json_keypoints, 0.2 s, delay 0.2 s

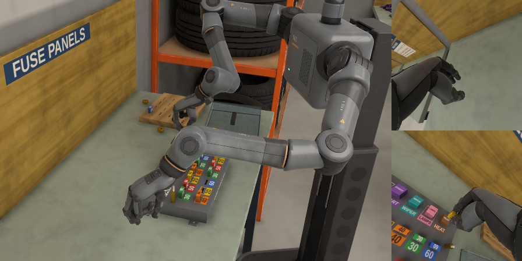R 496 -50 147, -1 0 -100, 90 -44 -1, 3, tips 16 36 122, 24 56 125, 6 55 124, -13 42 57. L 668 436 168, -1 1 -100, -98 -17 1, 30, tips 17 -24 124, 26 -70 125, 6 -70 124, -13 -40 67. Base. Camera 739 1327 872, -18 -87 -46, -98 18 5
{"right": {"points": [497.9, -49.6, 267.3, 486.2, -45.0, 147.5, 506.7, -55.0, 147.2], "thumb": [16.4, 36.2, 122.2], "index": [24.3, 55.7, 124.5], "middle": [5.6, 55.2, 124.3], "ring": [-13.5, 42.2, 57.2]}, "left": {"points": [669.0, 434.6, 287.7, 642.8, 432.0, 168.0, 692.3, 440.8, 167.5], "thumb": [16.9, -23.5, 123.6], "index": [25.7, -70.4, 124.7], "middle": [5.6, -70.1, 124.2], "ring": [-13.1, -40.3, 66.6]}, "base": [0.0, 0.0, 0.000]}

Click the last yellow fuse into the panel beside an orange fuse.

{"right": {"points": [487.3, 49.2, 271.4, 477.0, 53.8, 151.5, 495.1, 45.2, 151.3], "thumb": [22.6, 72.7, 101.9], "index": [22.2, 34.4, 114.3], "middle": [5.6, 35.1, 112.2], "ring": [-13.3, 41.4, 57.7]}, "left": {"points": [668.9, 435.0, 288.0, 642.6, 432.3, 168.2, 692.4, 441.1, 167.7], "thumb": [17.0, -23.2, 123.6], "index": [25.4, -70.6, 124.8], "middle": [5.6, -70.3, 124.3], "ring": [-13.1, -40.3, 66.7]}}
